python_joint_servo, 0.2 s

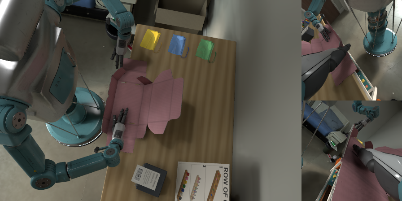R joints 21 36 -32 93 89 -61 -74, 403 -134 757, 4 31 -95, 8 95 31, 30, tips 55 104 74, 27 143 97, 4 154 102. L joints 34 61 -39 127 74 -86 -38, 340 266 864, 0 35 -94, -1 94 35, 28, tips 56 -104 74, 27 -143 97, 5 -151 105. Torso joints 292. Base. Camera 501 -336 1919, 3 31 -95, 99 15 8
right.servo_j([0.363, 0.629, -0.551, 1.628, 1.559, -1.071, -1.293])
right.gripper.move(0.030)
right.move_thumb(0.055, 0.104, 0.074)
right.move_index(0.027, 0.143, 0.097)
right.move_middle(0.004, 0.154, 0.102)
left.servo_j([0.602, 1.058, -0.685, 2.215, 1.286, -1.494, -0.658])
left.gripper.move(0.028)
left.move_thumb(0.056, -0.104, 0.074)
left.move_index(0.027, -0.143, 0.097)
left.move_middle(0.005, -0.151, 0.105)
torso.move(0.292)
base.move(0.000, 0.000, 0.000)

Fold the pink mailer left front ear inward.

right.servo_j([0.381, 0.632, -0.586, 1.624, 1.486, -1.076, -1.236])
right.gripper.move(0.014)
right.move_thumb(0.056, 0.104, 0.075)
right.move_index(0.025, 0.138, 0.103)
right.move_middle(0.006, 0.125, 0.124)
left.servo_j([0.700, 0.943, -0.719, 2.153, 1.267, -1.578, -0.626])
left.gripper.move(0.029)
left.move_thumb(0.056, -0.105, 0.074)
left.move_index(0.027, -0.144, 0.096)
left.move_middle(0.004, -0.154, 0.100)
